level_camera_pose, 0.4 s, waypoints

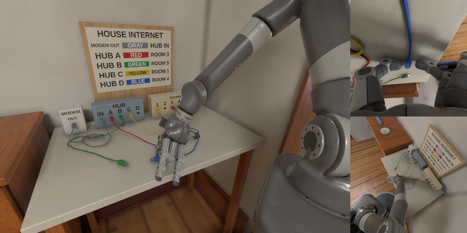R -55 396 480, -47 86 -19, 25 -8 -96, 30, tips 0 -27 156, 30 125 157, 0 26 160, -30 124 157. Base. Camera 1223, 0 42 91, 100 -1 0
R486599370453586481525492404030t500500500i500500500m500500500r500500500 B500500500

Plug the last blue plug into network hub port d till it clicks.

R487600370453586480525491404007t500510501m500488500
